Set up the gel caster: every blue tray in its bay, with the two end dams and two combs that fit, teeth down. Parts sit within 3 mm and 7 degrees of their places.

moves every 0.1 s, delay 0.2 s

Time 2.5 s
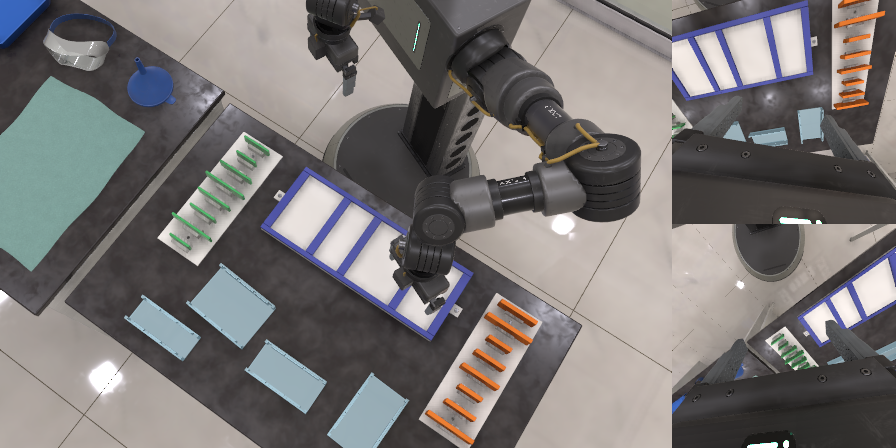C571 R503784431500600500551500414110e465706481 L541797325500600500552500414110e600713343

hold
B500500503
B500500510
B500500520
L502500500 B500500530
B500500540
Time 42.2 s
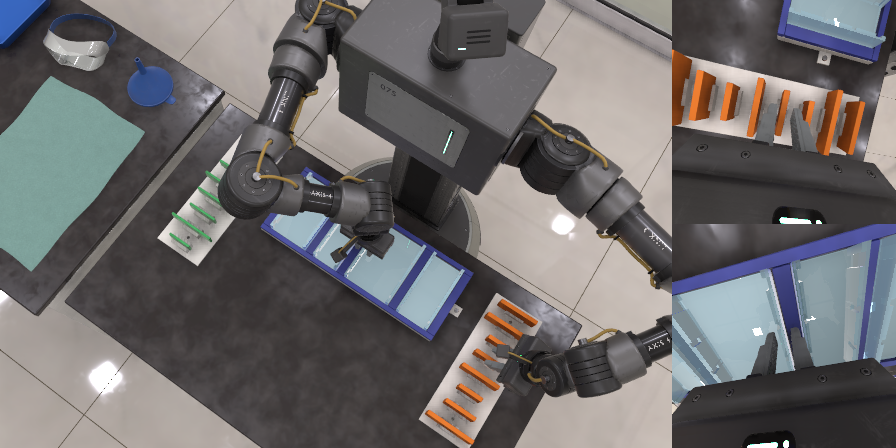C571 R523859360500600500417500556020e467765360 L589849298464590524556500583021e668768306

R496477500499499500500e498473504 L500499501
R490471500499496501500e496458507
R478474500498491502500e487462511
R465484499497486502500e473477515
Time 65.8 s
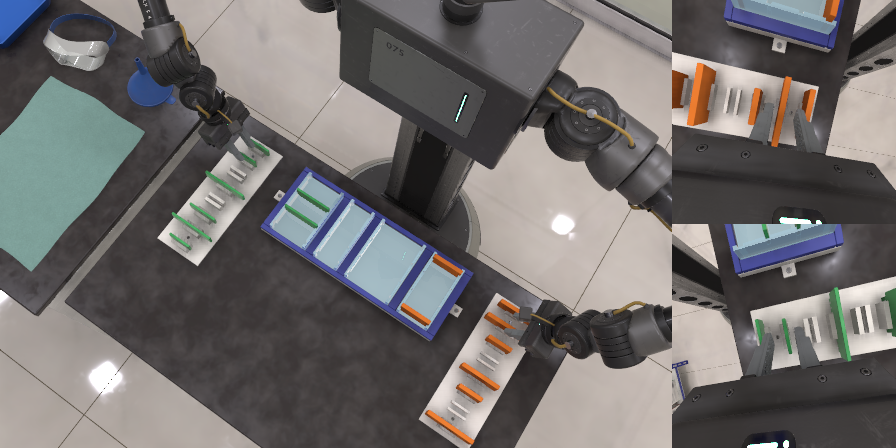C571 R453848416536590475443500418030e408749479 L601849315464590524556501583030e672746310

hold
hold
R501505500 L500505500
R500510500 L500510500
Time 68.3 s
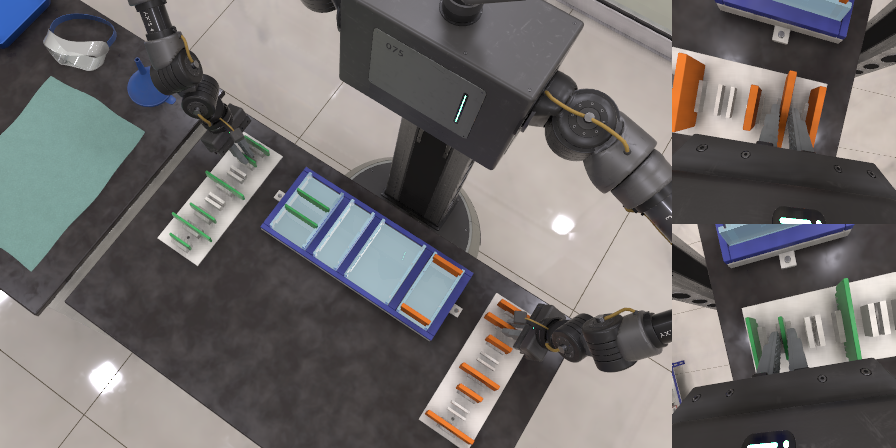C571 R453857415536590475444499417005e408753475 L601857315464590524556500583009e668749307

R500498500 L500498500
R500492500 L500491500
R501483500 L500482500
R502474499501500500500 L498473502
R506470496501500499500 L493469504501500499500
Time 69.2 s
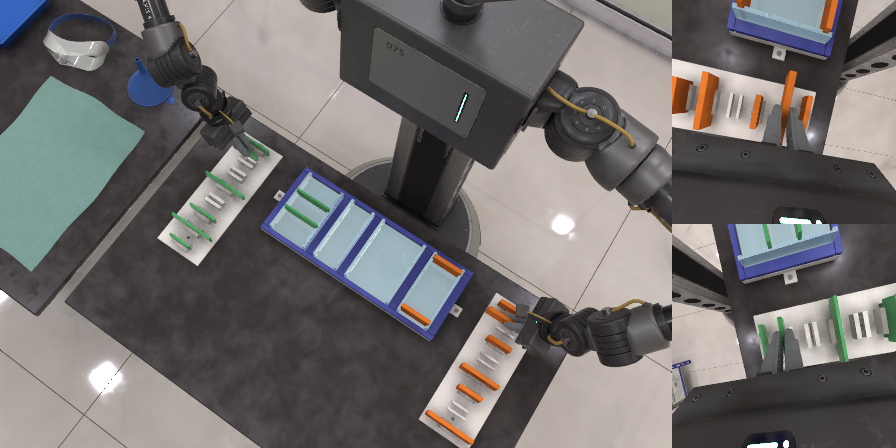C571 R457843413537590477444502417005e406748473 L596844318465590525556499583009e669745307

R543499465507499493500e495513431 L450498527506500498500
R543500466506500493500e500511433 L452499530506500497500
R544499468506500493500 L454499534506500498500
R545499469506500493500 L456499537505500498500
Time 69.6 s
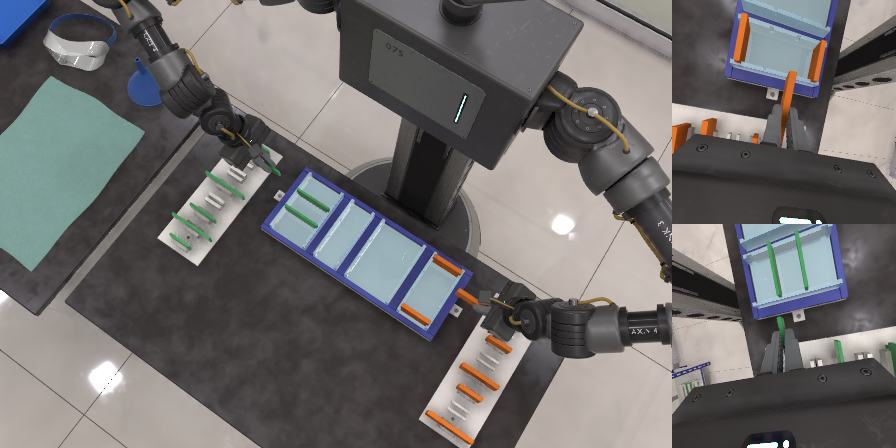C571 R473841399546588486445515418005e404752446 L577841327468589533556490582009e650749294

R546499469506500493500 L458499541506500498500
R546499469506500493500 L461498543506500498500
R546499469506500493500 L464499545506500498500e438516491
R547500470506499493500 L466499546505500498500
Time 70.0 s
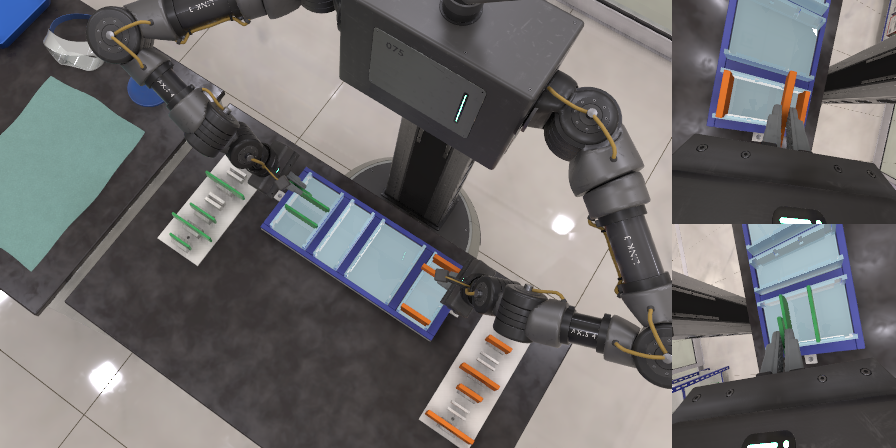C571 R491841387554584493447527419005e409757422 L560841343471587540556482581009e626756286

R544503473506499494500e525513453 L469501545505500498500
R539507476505500495500e525514461 L472505542505500498500
R526512485503500496500e518514477 L481511528
R512515493 L491515514
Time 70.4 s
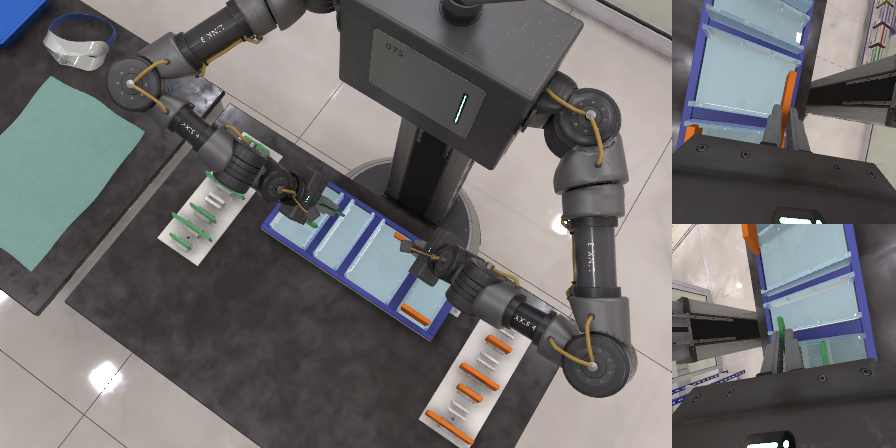C571 R509842375561579501451539422005e419763403 L546841361474585546555474579009e602763285

R503512499 L497511504501500500500
L500505502
L500500499500500500500
hold
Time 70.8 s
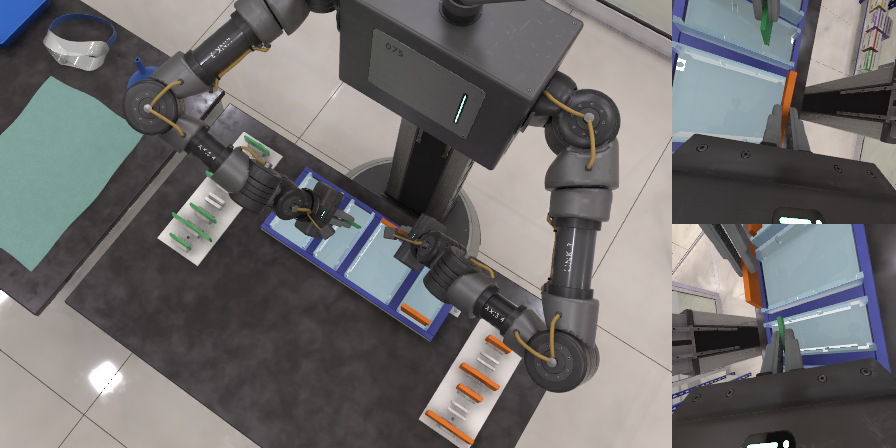C571 R514847372563577503452542423005e422767401 L543846366475584548555471579009e598768287

hold
L500500500
hold
L501500501
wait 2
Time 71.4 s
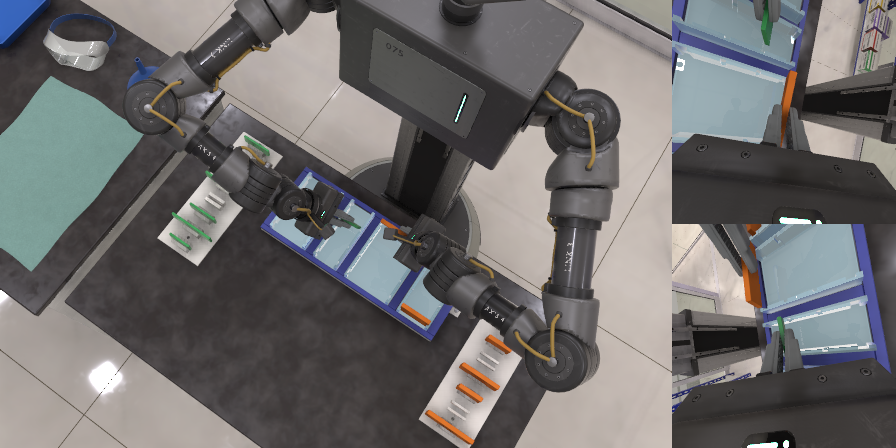C571 R514847372563578503452541423005e422767401 L543846366475584548555472579009e598768287

hold
R501507499 L499503500
R501513499500501500500 L499505500
R501512500 L500505500
R500506500 L501503500
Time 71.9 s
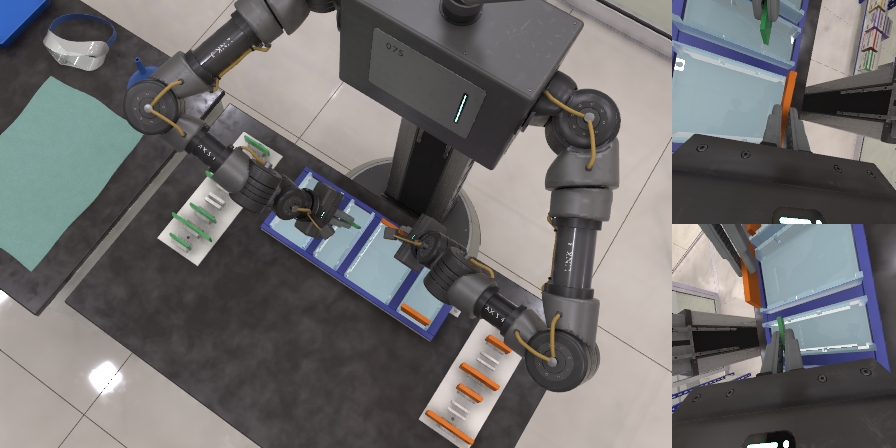C571 R514848372563578503452541422005e423769401 L543847366475584548555472579009e598768287

R499502501500500501500 L502502499
R497501502501500502500 L503501498
R498501501503500505500 L502502498498500498500
R500502500504500507500 L500502499497500496500
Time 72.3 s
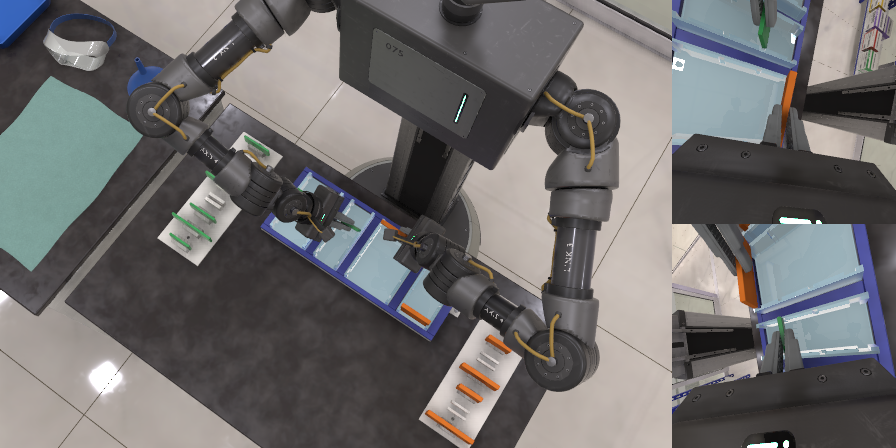C571 R514851372563578502451541423005e423769401 L543848366475584548555472579009e599769288

R501502498498500510500 L499503497
R500501497489500511500 L498502496498500499500
R501501499484500512500 L500502499493500504500
R502503500483500512500 L501505502486500508500
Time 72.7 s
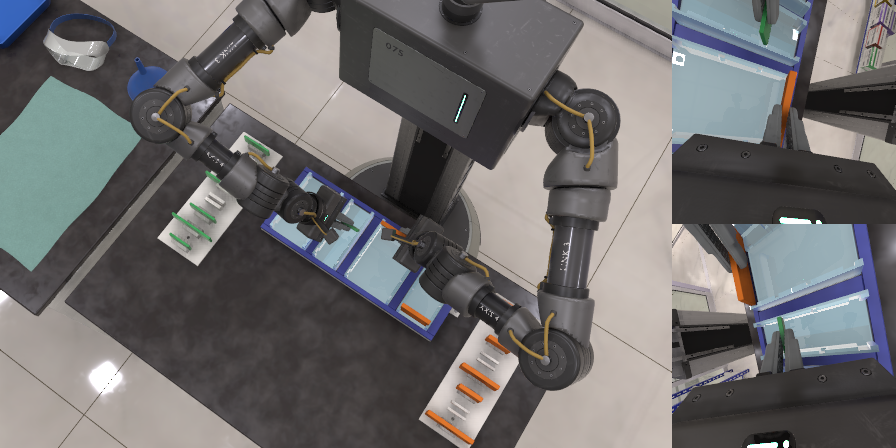C571 R514851372554584502447536423005e426768396 L543849365478586546554471579009e596769288

R502506501483500512500 L502513504483500511500
R502508501484500511500 L502518505484500511500
R502505501490500507500 L502514503489500507500
L501506502
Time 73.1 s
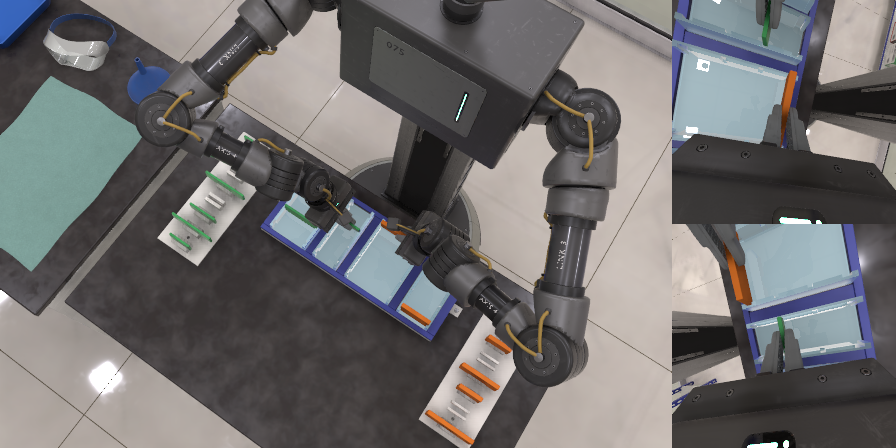C571 R514853373540590481444508418005e428772396 L543852367468590530556492583009e596777291

hold
hold
R500501500500500500525 L500501500501500500521
hold
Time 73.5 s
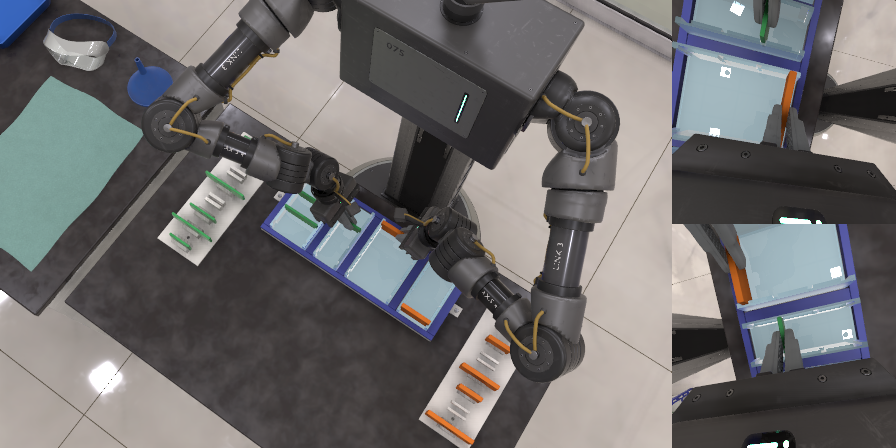C571 R515854373536590476443500417005e429773396 L544854367464590524556500583009e596779292

L500501500500500500500
hold
hold
hold
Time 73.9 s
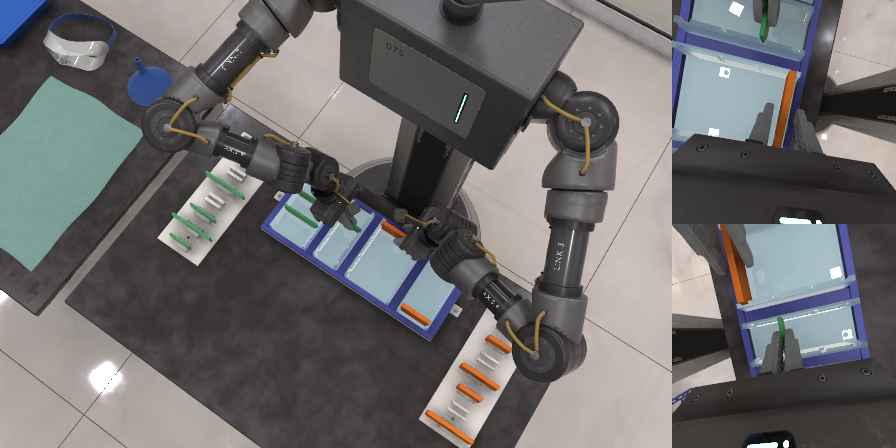C571 R515854373536590475443500418005e429773396 L544855367464590524556500583030e597780292

hold
hold
R500496501 L500496500
R500489500 L500488500
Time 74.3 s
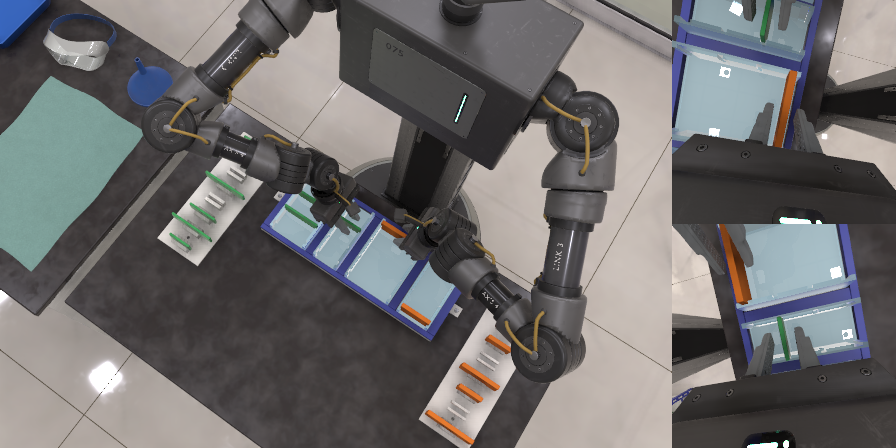C571 R515854373536590475443500418030e429773396 L544854367464590524556500583030e597780292

R498480500e498480491 L500479497e484477492
R494473499e494471490 L501472492
R483475499 L504475479
R467484497 L508485463
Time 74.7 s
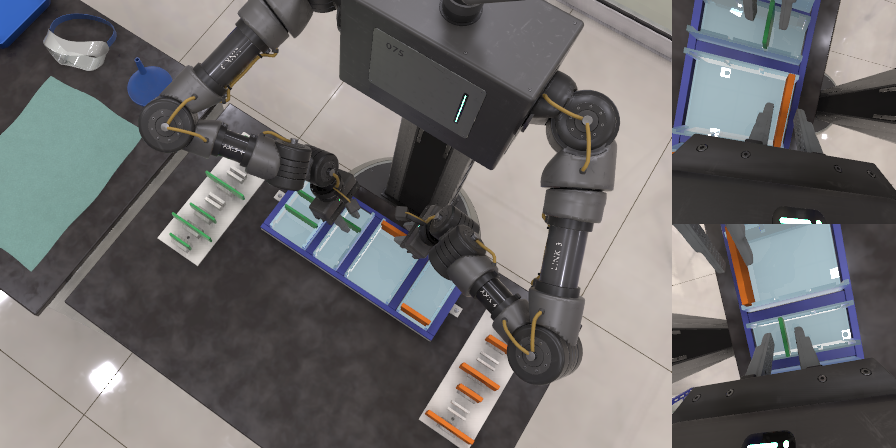C571 R514847373536590475443500418030e428767393 L544847366464590524556500583030e592772289

R455493496 L511495450
R449499495 L512500445
R447501495 L512501444
R446502495 L512501444
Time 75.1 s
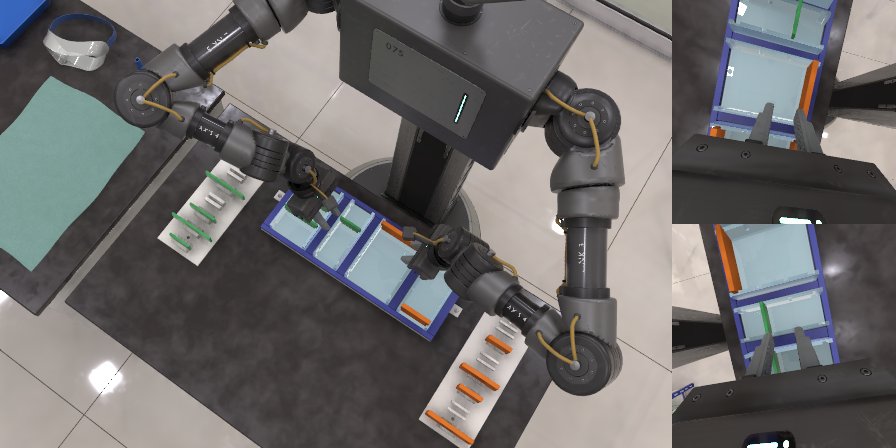C571 R498843371536590476444500417030e417759406 L547843348464590524556500583030e612762285

R446501495e481484538 L511501444e537479503
R446501495 L511501444
R447501495 L512501444
R447502495 L512501444
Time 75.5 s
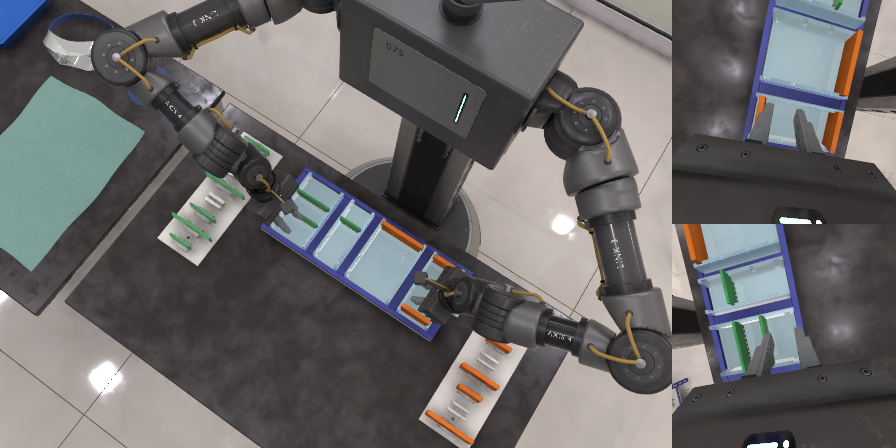C571 R477843369536590475444500417030e409753422 L552844326464590525556500583030e628754286

R447501495 L512501443
R446501495 L512502444
R447501495 L511502445
R447502495 L511501445
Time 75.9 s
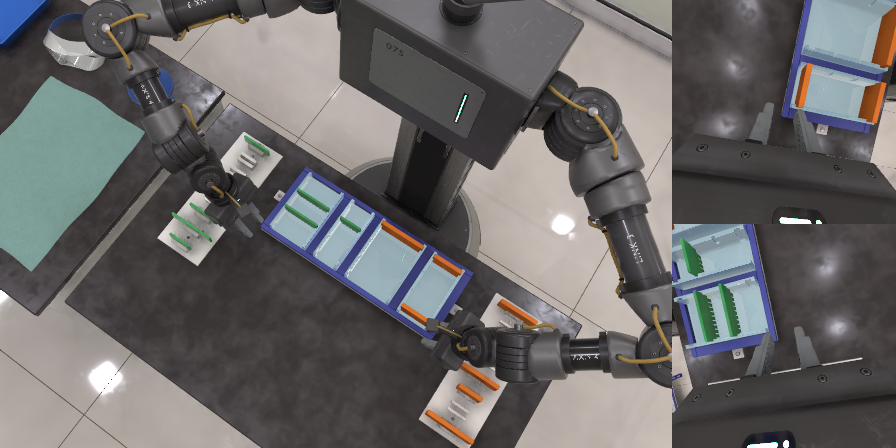C571 R455844367536590475444500417030e405750432 L557844303464590525556500583030e635750288

R448502495e498493503 L511501445
R447501495e499492500 L512501444e490493496
R449501495 L512502446
R452503495 L511503448
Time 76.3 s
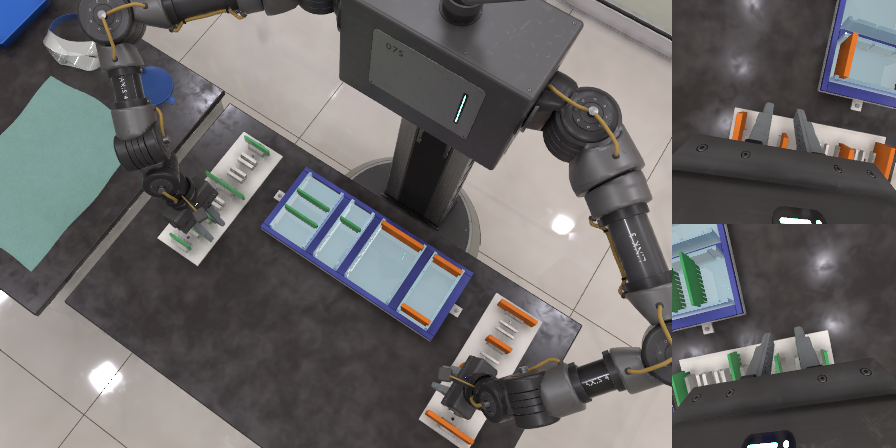C571 R434844365536590475444500417030e405747434 L562845281464590525556500583030e634748287

R462508497 L509507458
R476511498 L505511473
R489511499 L502512487
hold
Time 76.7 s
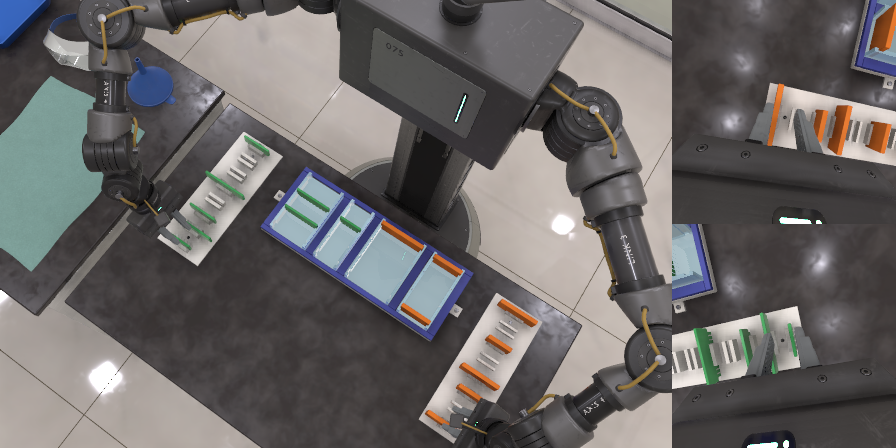C571 R418847364536590476444500417030e405747432 L565847264464590525556500583030e627748285

hold
hold
R500500500
R500501500 L500501500
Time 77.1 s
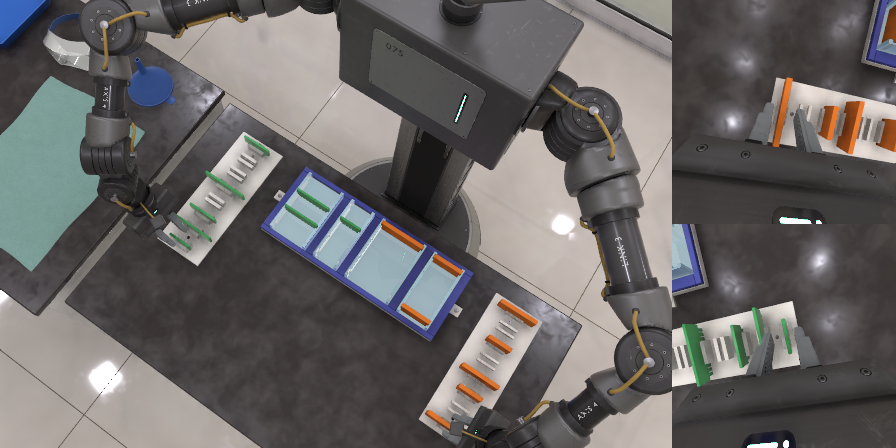C571 R418848363536590475444500417030e406748431 L565849263464590524556500583030e626749285

R500505500 L500505500
R500510500 L501510500
R500513500 L501513500
R500514500 L500513500
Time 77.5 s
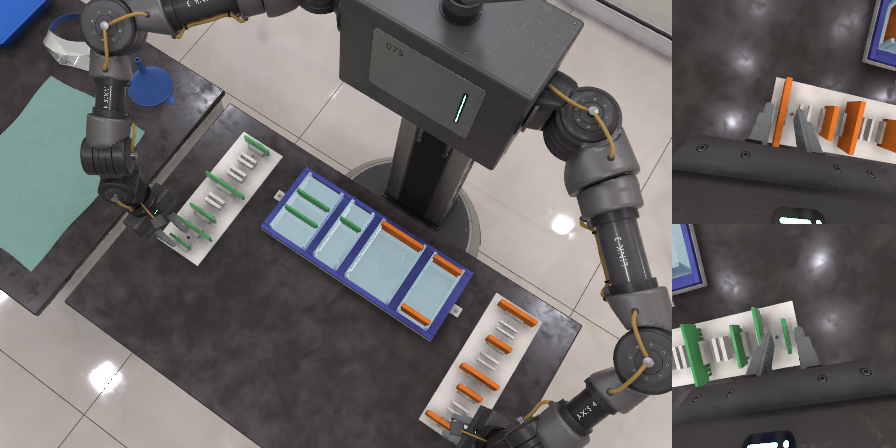C571 R418850363536590475444500417030e406750430 L566851263464590524556500583030e625751285

R500514500 L500513500
R500513500 L500512501
R500508501 L501508501
L500503500
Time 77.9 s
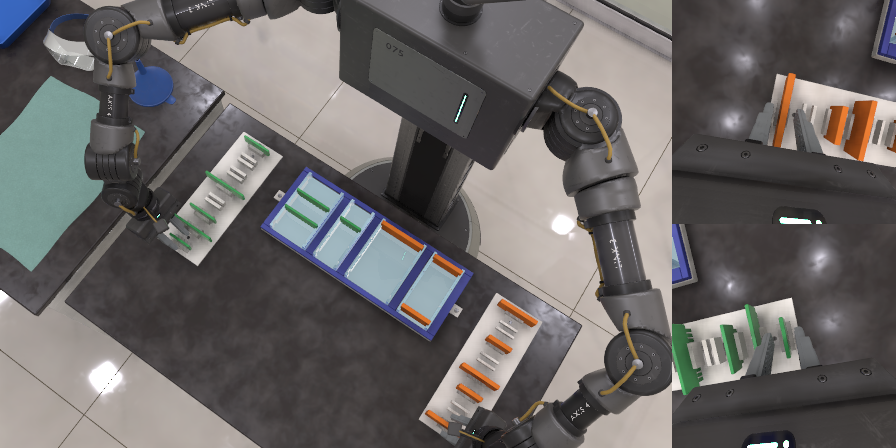C571 R418856363536590476444500417030e407753428 L566856263464590525556500583030e623754285

hold
hold
R500500500
R500500500500500500470 L500500500500500500470
hold
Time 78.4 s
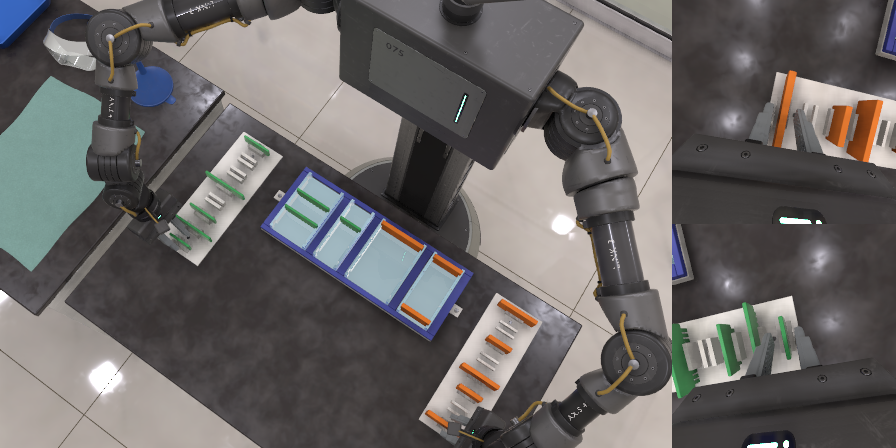C571 R418856363536590475444500417030e407754428 L566857263464590524556500583030e623754285

hold
hold
hold
hold
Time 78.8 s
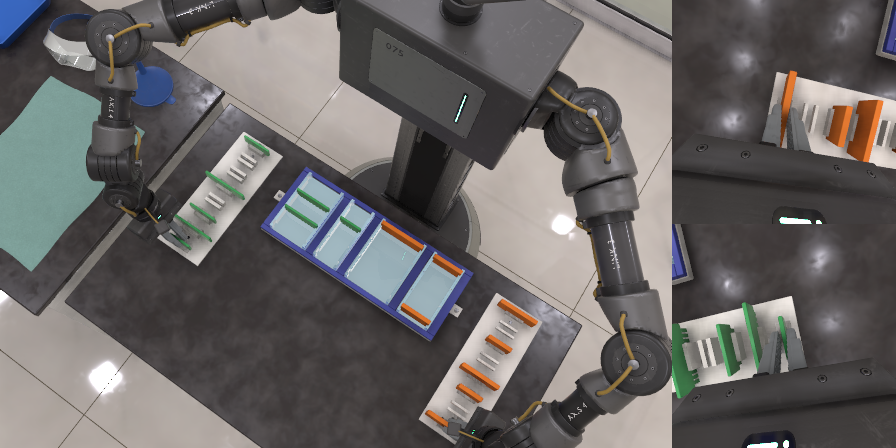C571 R417856363536590475444500417005e407754428 L566857263464590524556500583009e623754285

R500496500 L500495500
R500488500 L500488500
R502477500 L499478501
R505469500500500499500 L499471504
R514469500501500498500 L495468511501500499500
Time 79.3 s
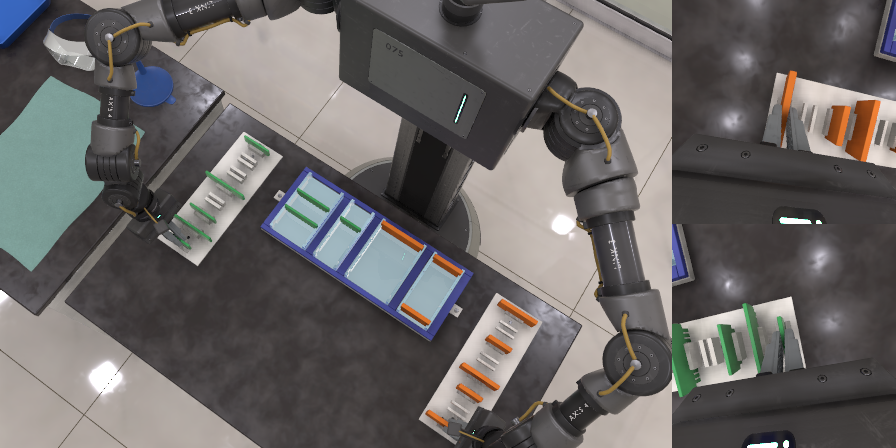C571 R417854363536590476444500417005e406751430 L565854263464590524556500583009e625752285

R527474500503499497500 L489472522503500499500
R541483500505499496500 L482481533504501498500
R550491499505499495500 L477489541505501498500
R555497499505500494500 L474496546505501498500
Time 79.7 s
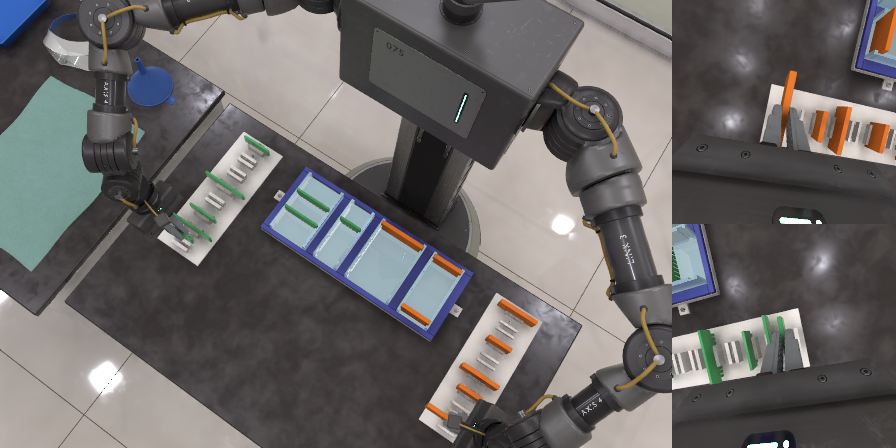C571 R425842363538590478444503417005e405745431 L563843269465590526556498583009e628746285

R558499499506500494500e504505482 L473498549505500498500
R558499499506500494500e506505480 L473499549505500498500e484504496
R557499499506499494500e507507479 L473499549506500498500
R557499499505499493500e508510478 L472499549506500498500
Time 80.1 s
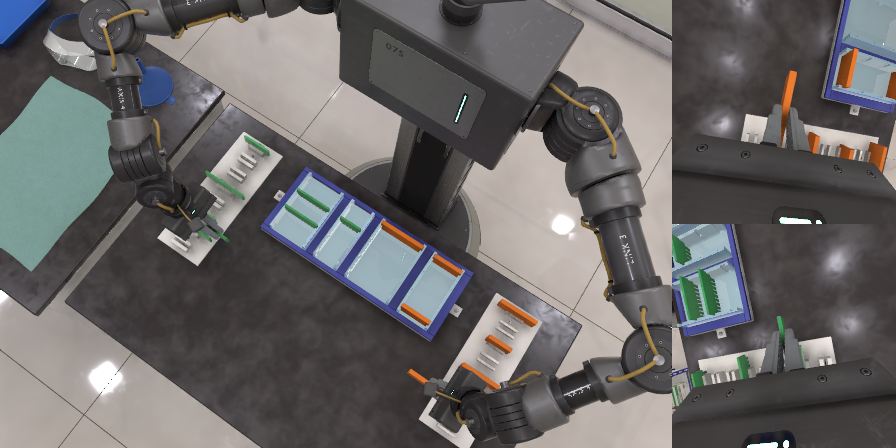C571 R447841363545588485445514418005e407747425 L552841287468589532556491582009e624747284

R557500500505499494500 L473500549505500498500
R557500500505500494500 L473499548505500498500
R558500500506500494500 L474499549505500498500
R557499499506500494500 L473498549505500498500
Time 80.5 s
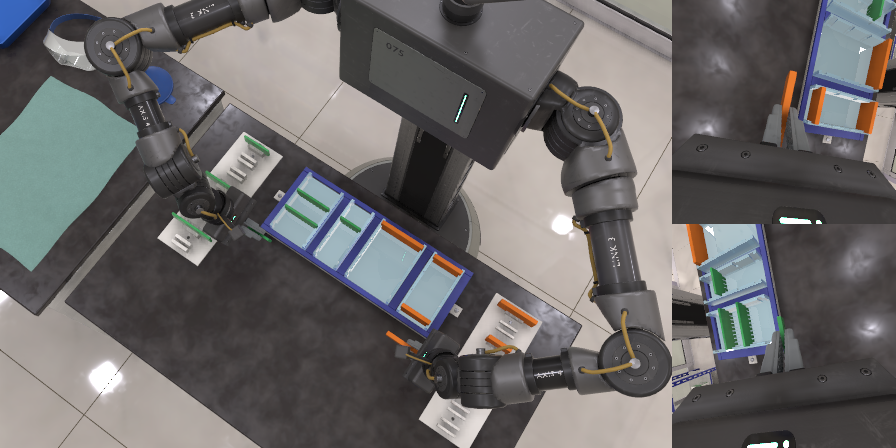C571 R470841363552585492447524419005e410752416 L541841307471588538556483581009e615750283

R557499499506500494500 L473499549505501498500
R556501499505500494500 L474501547505501498500
R551505499505500494500 L476504544505500498500
R540509500 L481509534
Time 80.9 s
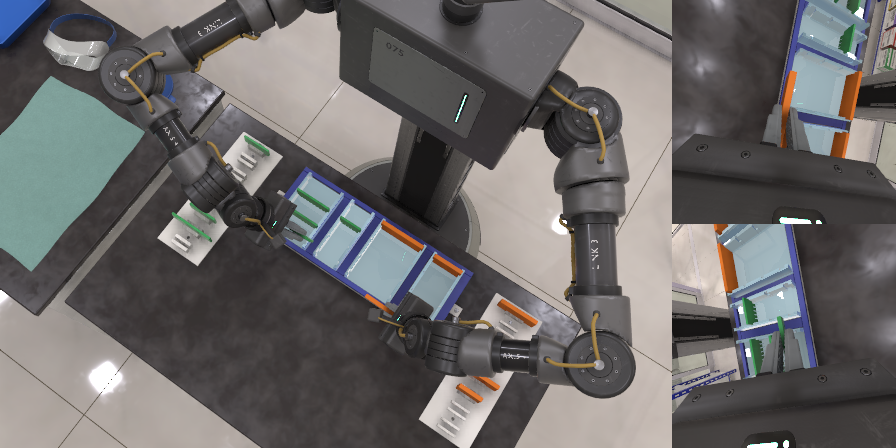C571 R493841362559581499449536421005e417758405 L530841326474586544556476579009e602755284

R523515500502500498500 L489514520502500499500
R509515500501500499500 L496513508501500500500
L499507502
hold
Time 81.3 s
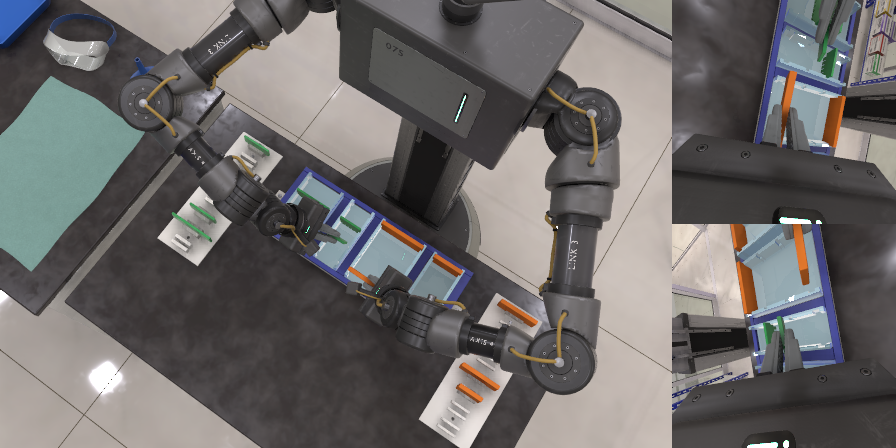C571 R507845362562578503451541423005e423765399 L524845338476584548555472578009e594761286

hold
hold
R500506500e502501497 L500503500
R501512499 L500506499e498500500
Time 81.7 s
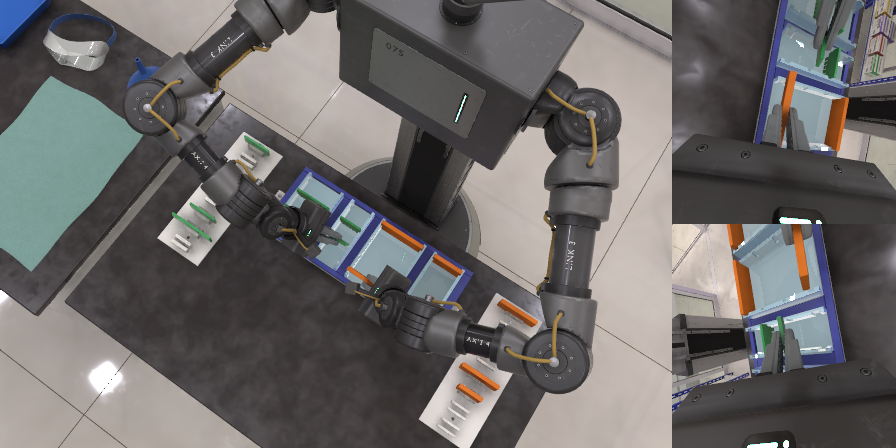C571 R507846362563578503452542423005e423765399 L524846338475584548555472578009e594761286

R501512499 L501506500
R500507500 L501503499
R498503502 L502501499
R497501503500500501500 L503500498500499499500
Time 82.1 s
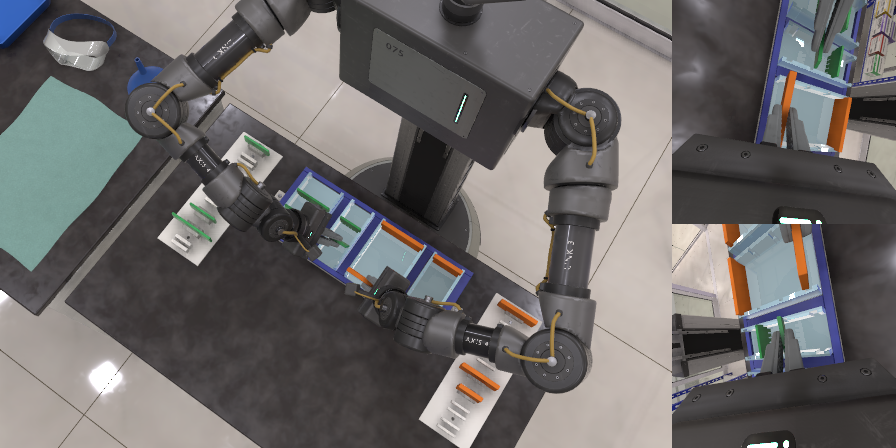C571 R507850362563578503452542423005e424767399 L524848338475584548555472578009e594762286

R498501502503500504500 L502501499498500497500
R500501500504500508500 L501502499497500496500
R501501498498500511500 L499502498
R500501497489500512500 L498502497498500499500
